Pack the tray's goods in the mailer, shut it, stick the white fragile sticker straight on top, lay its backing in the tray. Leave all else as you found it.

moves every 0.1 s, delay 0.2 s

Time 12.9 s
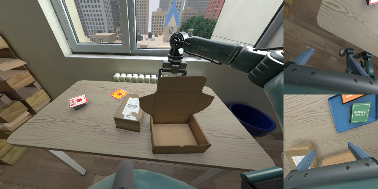C538 R540572363500600500600500491107e591526307 L366564286500600499599500514110e368520212 E492538

R546517519500505500500
R547518519500505500500
R546518519501505499500
R547518519501506499500
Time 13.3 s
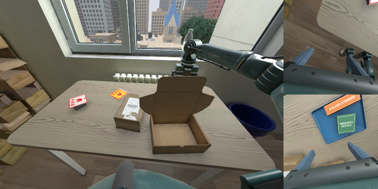C538 R561579371499600499599500483107e596531305 L366564286500600499599500514110e368520212 E492538

R544516518500505500500
R528511511500503500500
hold
hold
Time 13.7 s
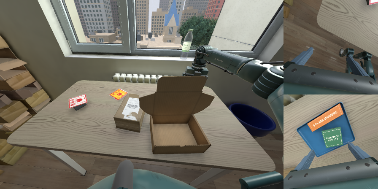C538 R578586378500600500597500476107e596535305 L366564286500600499599500514110e368520212 E492538

hold
hold
hold
R498521501
R497542501e498513502
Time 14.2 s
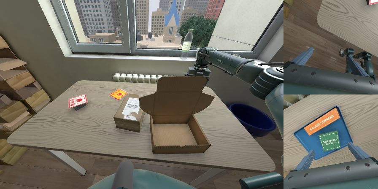C538 R583588380500600500597500475107e596535306 L366564286500600499599500514110e368520212 E492538

R498544500e499515502
R498531500
R499523500
R500520500
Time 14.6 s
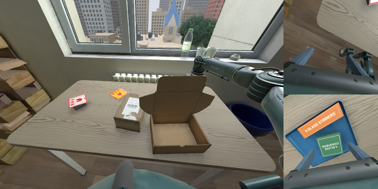C538 R582600380500600500597500475107e595539306 L366564286500600499599500514110e368520212 E492538

R500513500
R500504500
hold
R500499500500500500460
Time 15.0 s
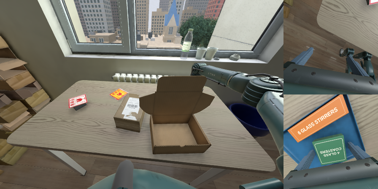C538 R582609380500600500597500475107e595543306 L366564286500600499599500514110e368520212 E492538

R500500500500500500460
R500500500500500500460
R500500500500500500460
R500500500500500500460
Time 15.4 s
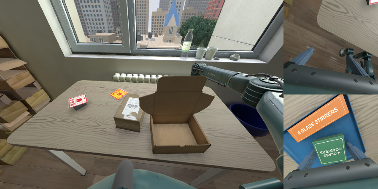C538 R582609380500600500597500475093e595543306 L366564286500600499599500514110e368520212 E492538

R500500500500500500490
R500500500500500500490
R500500500500500500490
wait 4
R500485500
R501471498
R507466487500498500500
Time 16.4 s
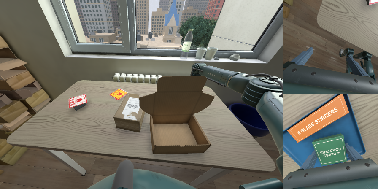C538 R582609380500600500597500475083e595543306 L366564286500600499599500514110e368520212 E492538

R513472475500497500500
R519478465500496500500
R522480458500496500500
R523481456500496500500
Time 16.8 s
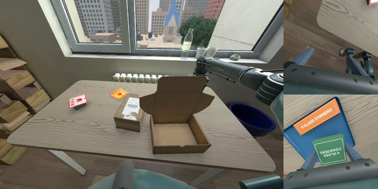C538 R584599376500600500597500477083e602538301 L366564286500600499599500514110e368520212 E492538

R523482455500496500500
R522483455499495501500
R521483454499495500500
R517485453499495500500
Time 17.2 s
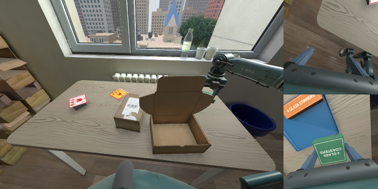C538 R594590357501600501599500483083e618536285 L366564286500600499599500514110e368520212 E492538

R512487451500495500500
R508490449500496500500
R504491449499496500500
R498493451499496500500
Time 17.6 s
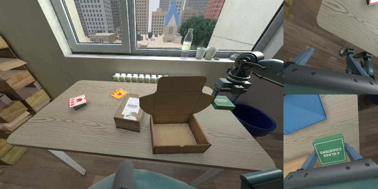C538 R601584336500600501600500491083e628538266 L366564286500600499599500514110e368520212 E492538

R491494454499496500500
R480496461499496500500
R469497468500496501500
R459499475500496500500
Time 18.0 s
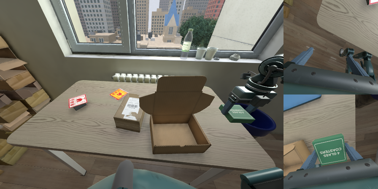C538 R601581316501600500600499496083e632541249 L366564286500600499599500514110e368520212 E492538

R453500482499497500500
R449501489499498501500
R447502495
R446503499500499501500e489487546 Le500500501
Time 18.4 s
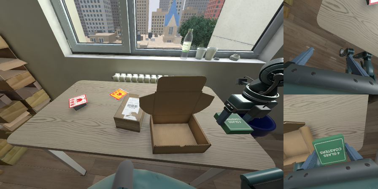C538 R585581305501600500600499501083e632541248 L366564286500600499599500514110e368520212 E492538

R446503501e483483551
R445503503
R445504503
R446503502
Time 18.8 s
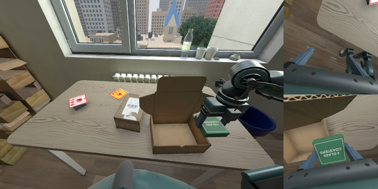C538 R563582303500600500600500503083e628536266 L366564286500600499599500514110e368520212 E492538

R449503502
R467502501
R487500501
hold
